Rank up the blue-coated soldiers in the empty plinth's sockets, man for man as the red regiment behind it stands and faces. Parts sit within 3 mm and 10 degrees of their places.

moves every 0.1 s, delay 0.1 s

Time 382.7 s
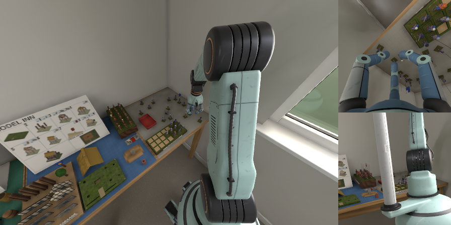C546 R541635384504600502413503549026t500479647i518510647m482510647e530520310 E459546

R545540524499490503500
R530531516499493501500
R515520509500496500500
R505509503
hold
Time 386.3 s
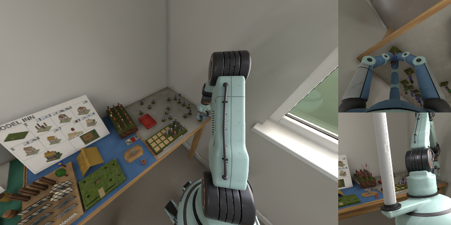C546 R558661393500600500407500536006t500488646i509506645m493505646e542538332 E459546

R500492500t500507497i497494498m503495498
R499481499
R494466496500501500500
R486455490500503500500
R473454481501505499500
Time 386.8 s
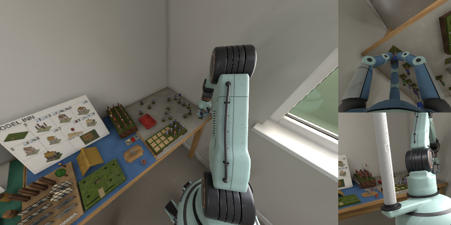C546 R556650392500600501407500537006t500488647i510506646m493504646e541534328 E459546

R461460472501507499500
R453474466501509499500i497494497m502495498
R450488463501510498500
R449496463500510498500
R448499463501509498500
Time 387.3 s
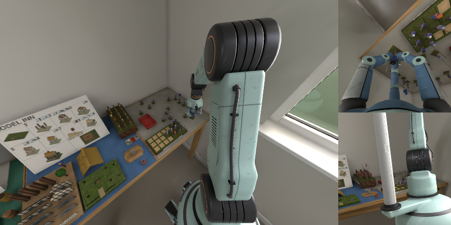C546 R533635375504600504414502551006t500487647i510506646m493504646e530519307 E459546

R448501463501509499500
R449501463500510499500
R452504466500509499500
R458509470501508499500
R470520478500506499500
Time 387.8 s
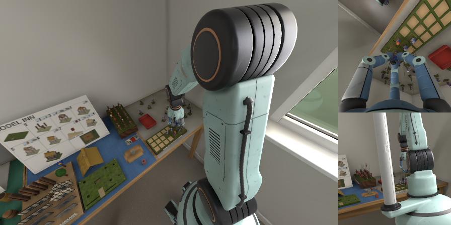C546 R506636355508600505424503565006t500487647i510506646m493504646e522514294 E459546

R483530487500503500500
R492535495t500508496i498494498m501495498
R497535499
R500527500
R500516500500500500500
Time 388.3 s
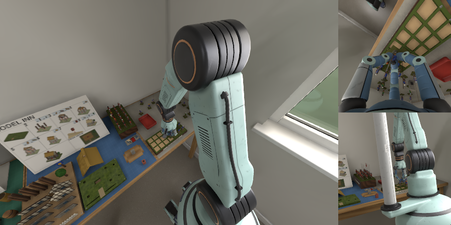C546 R499653350509599505427503568006t500488647i510505646m492504646e515518301 E459546

R500507500
R500502500
hold
hold
R501502499500502502500
R501504499501504503500
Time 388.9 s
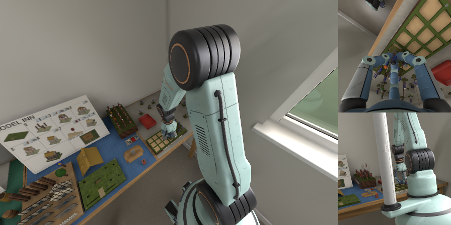C546 R499656350508600505427503569006t500488646i510505646m492504646e513520304 E459546

R501505499501503502500
R500506500
R499505501
R500504501
R501504501
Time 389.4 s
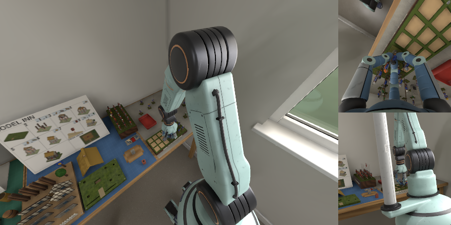C546 R499659350506600506430500571006t500488646i510505646m492504646e513521306 E459546

R501504501
R500503501
R500503500
hold
hold
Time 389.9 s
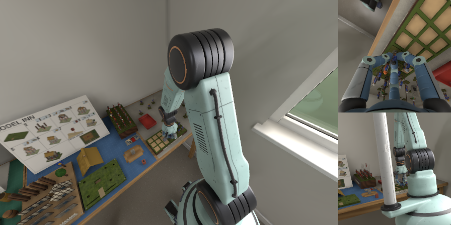C546 R500660351506600505430500571006t500488646i510506646m491504646e512522307 E459546

hold
Rt500504498i499497499m501498499
Rt500501500i499500500m501500500
Rt500498500i502501500m498501500
Rt500496500i504502500m496502500
Rt500495500i505501500m496502500
hold
Rt500498500i502501500m496502500
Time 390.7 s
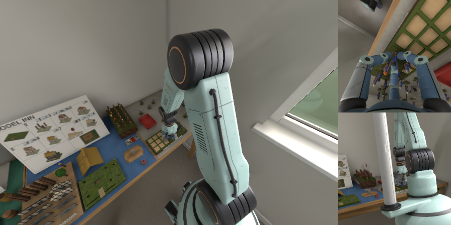C546 R500661350506600505430501571015t500483646i514508646m488506646e512522307 E459546

Rm497502500
R500495500
R500487500m499502500
R500474500
R500459500
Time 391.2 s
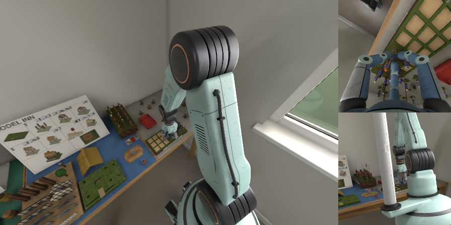C546 R500657350506600505430500571019t500482646i515508646m485508646e513521305 E459546

R500449500
R500447500
R500454500
R500468500
R500483500
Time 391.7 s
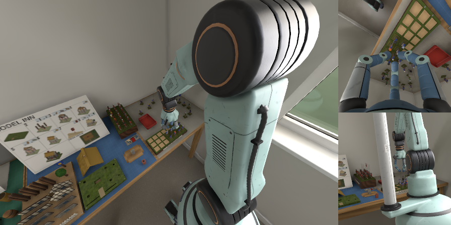C546 R500631350506600506430500571019t500482646i515509646m485509646e522512288 E459546

R500494501
R500499500
hold
hold
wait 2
B500498500
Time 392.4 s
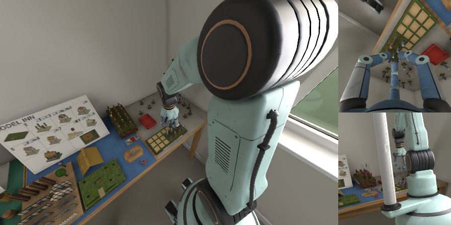C546 R500628350506600506430500571019t500482646i515509646m485509646e523511285 E459546

B502493500
B504488500
B506483499
B508479499
B509475500
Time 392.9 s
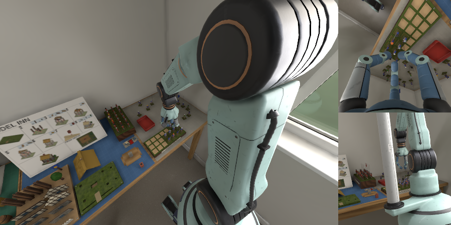C546 R500628350506600506430500571019t500482646i515509646m485509646e522511284 E459546

B510472500
B511469499
B513466499
R500500501 B513465500
B513464500
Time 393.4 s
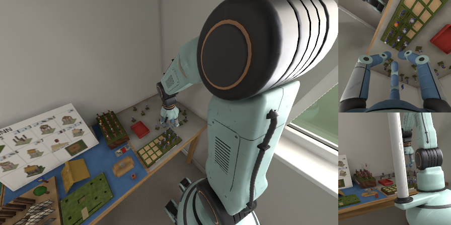C546 R500628350506600506430500571019t500482646i515509646m485509646e523511285 E459546

B513464499
B513464499
B513464499
B513466500
B512468500
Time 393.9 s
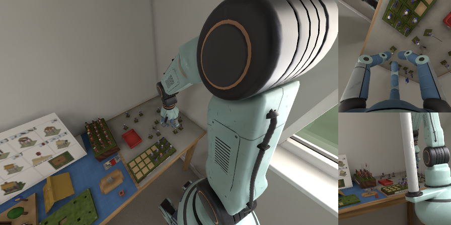C546 R500628350506600505430500571019t500482646i515509646m485509646e522511283 E459546

B511471499
B509475499
B508478500
B506482500
B505487500
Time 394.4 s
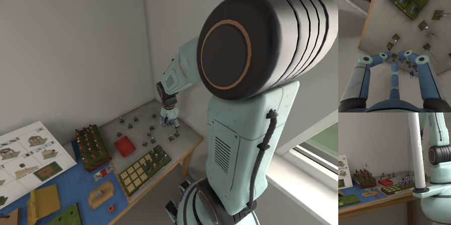C546 R500628350506600505430500571019t500482646i515509646m485509646e522511284 E459546

B503491500
hold
hold
hold
hold
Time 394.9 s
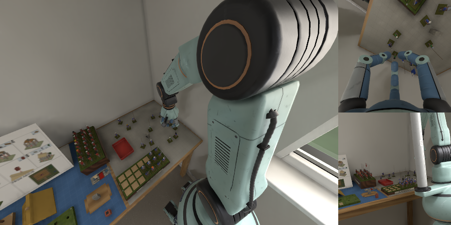C546 R500628350506600506430500571019t500482646i515509646m485509646e523511285 E459546

hold
R494500504500499500500
R485500508500497500500
R473500516499494501500
R461500523499491501500
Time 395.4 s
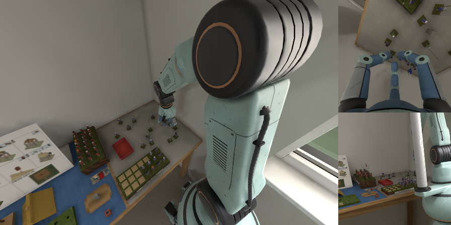C546 R495628353506600506428501569019t500482646i515509646m485509646e521511287 E459546

R453500528499489501500
R449501530499489502500
R448501531499489502500
R448500531499488502500
R447500531499488502500
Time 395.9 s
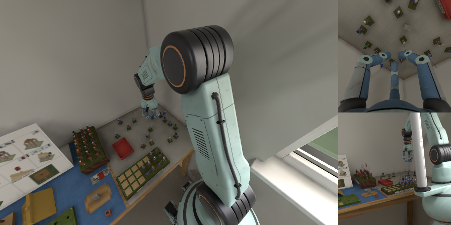C546 R468628368503600504415501553019t500482646i515509646m485509646e509520302 E459546

R447501531499488502500
R447503532499488501500
R448507531499489501500
R451515529499489502500
R457522526499490502500
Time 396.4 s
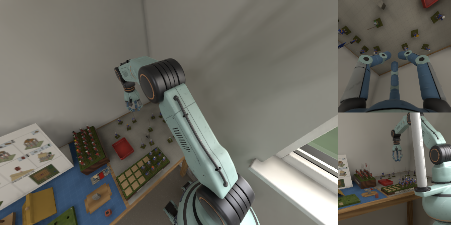C546 R439630385501600501406501533019t500482646i515509646m485509646e492540318 E459546

R468521519500493501500
R481514511500496501500
R492506505
hold
hold
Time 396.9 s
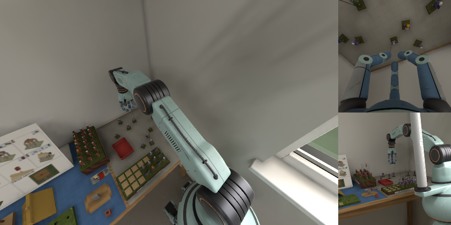C546 R427638392500600500403500524019t500482646i515509646m485509646e482561327 E459546

hold
R501504499t500497500i503502500m497501500
R501510498
R501518499t500497500
R500526500
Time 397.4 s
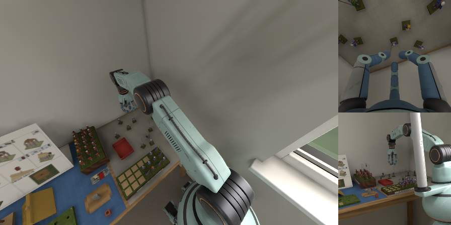C546 R427642392500600500403500524025t500480646i517510646m482510646e482561327 E459546

R500535500
R500540500
R500537500
R500530500
R500520500
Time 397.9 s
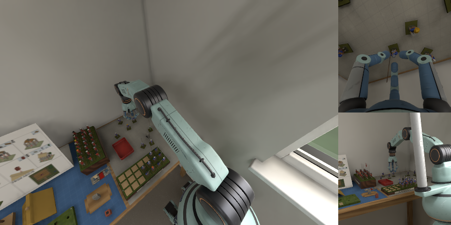C546 R427660391500600500403500524026t500479646i518510646m482510646e481568329 E459546

R500512500
R500506500
hold
hold
R500499500
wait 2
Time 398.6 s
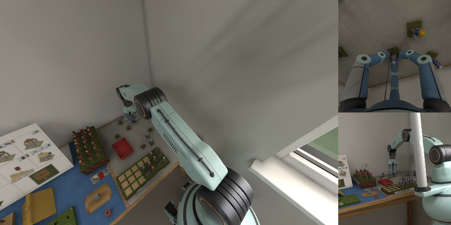C546 R427664392500600500403500524026t500479646i518510646m482510646e480571330 E459546

Rt500505500i497498500m504498500
hold
hold
Rt500505500i497498500m504498500
Rt500505500i497498500m504498500
Ri497498500m504498500
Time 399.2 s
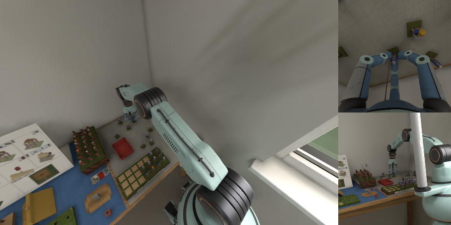C546 R427664392500600500403500524017t500484646i515509646m486508646e480571330 E459546

Rt500505500i497498500m504498500
Rt500505500i496498500m502499500
Rt500501499i498499499m502499499
Rt500503497i495497497m506496496
Rt500504497i494497496m508495495
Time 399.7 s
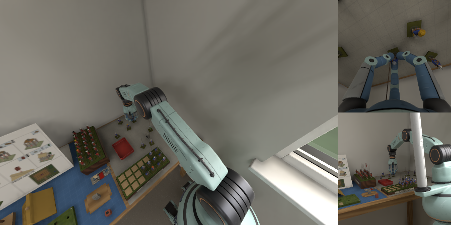C546 R427664392500600500403500524009t500490647i512507647m488507647e480571330 E459546

Rt500506498i493497497m509495496
R500499500t500505498m508496496
R500496500
R500493500m508495496
R500491500
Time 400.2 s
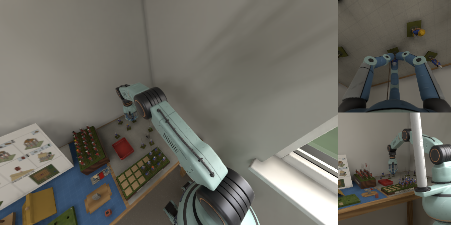C546 R427663392500600500403500524007t500491646i511505646m489506647e480570329 E459546

R500493500
hold
hold
hold
R500491500
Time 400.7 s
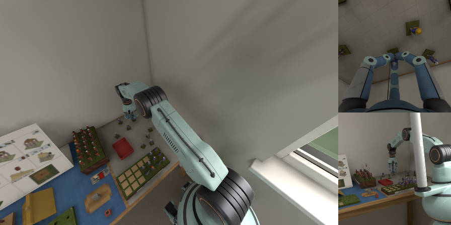C546 R427661392500600500403500524007t500491646i510505646m489506647e480569329 E459546

R501481499
R504465493
R507453484
R514446469500499500500i494499497m509494495
R521447455500498500500
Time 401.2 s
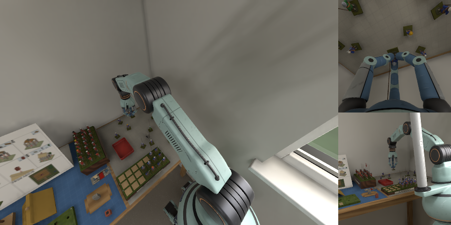C546 R430644387500600500403499524007t500491646i510505646m489506647e483558325 E459546

R525456446500497500500
R527470441499497500500
R527486441499498500500
R528496441499498500500
R528500441499497500500
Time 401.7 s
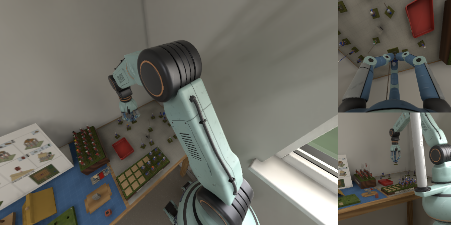C546 R444627357498600501402498519007t500490646i510505645m489506647e498526303 E459546

R527503441499497500500
R528512440
R527522443499498500500
R524534449499497500500
R520543457
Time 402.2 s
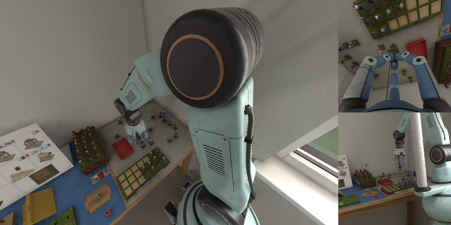C546 R458634325497600501401497514007t500490646i510505645m489506647e511514286 E459546

R513544471499499499500
R507539485
R503528495
R501517499
R500507500t499505498i496498498m510495494
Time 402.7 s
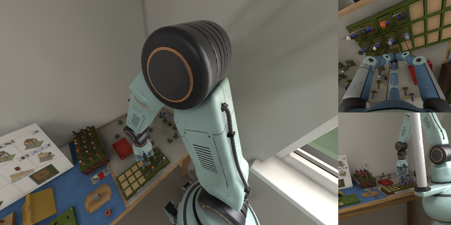C546 R464654314498600500401498513007t500490646i510505645m489506647e505517289 E459546

hold
hold
R498502499501499500500
R497504497502498500500
R498506497
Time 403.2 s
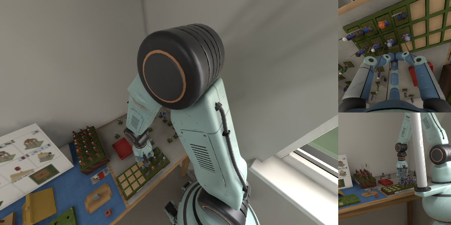C546 R463656314498600501401498512007t500491646i510505645m489506646e503518290 E459546

R500506499
R500505501
R500504502
R499503502
R499503501
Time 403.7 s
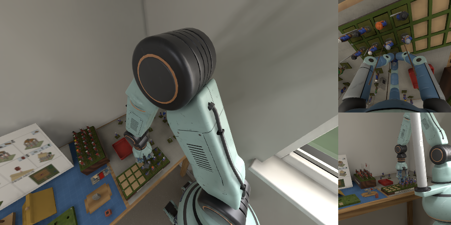C546 R463659314498600502401498511007t500491646i510505645m489506646e500520291 E459546

R500503500
R500503499
hold
R500501500
hold
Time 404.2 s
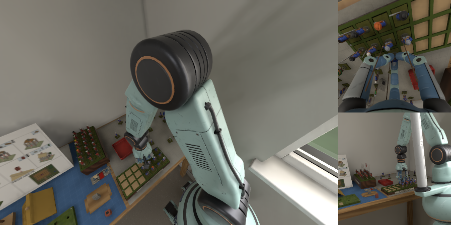C546 R463660313498600502401498511007t500490646i511505646m489506646e499520292 E459546

hold
Rt500502499i498500499m505497498
Rt500499500i499500500m501500500
Rt500498500i502501500m498501500
Rt500496500i504502500m496502500
Rt500490500i508505500m493504499
Rt500488500i507505501m493504500
Rt500492500i504503501m496503500
Rt500498501m499501501
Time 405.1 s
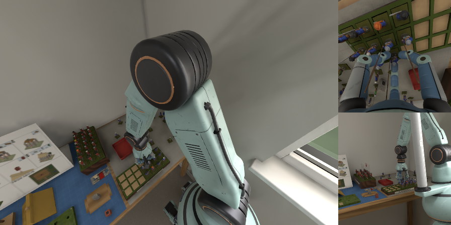C546 R463660313498600502401498511027t500478646i518510646m482510646e499520292 E459546

R500495500t500501500
R500487500t500501500
R500473500
R500458500
R500449500
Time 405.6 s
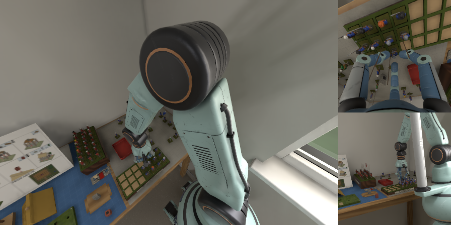C546 R463651314498600502401498511026t500479646i518510646m482511647e504517288 E459546

R500448500
R499458502500498499500
R495473506500497499500
R488487516499492499500
R479495530499485500500
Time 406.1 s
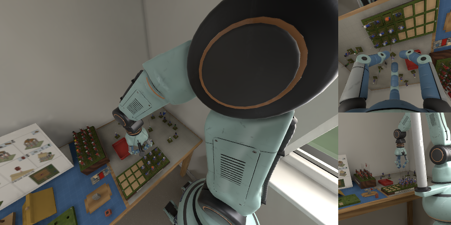C546 R460629317498600502400498505026t500479646i518510646m482510647e517511280 E459546

R472500543500479500500
R466501551500475500500
R463503554500473500500
R462508555500472500500
R462517556501472500500
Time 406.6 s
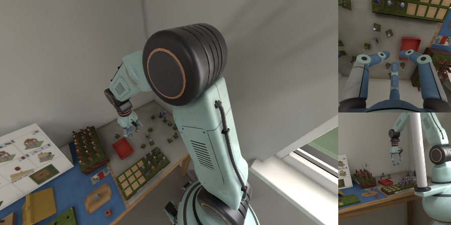C546 R444629340499600500407499464026t500479646i518510646m482510647e504518292 E459546

R462530556501472500500
R464538554501472500500
R466541551501474500500
R472536541501479500500
R481525528501486501500
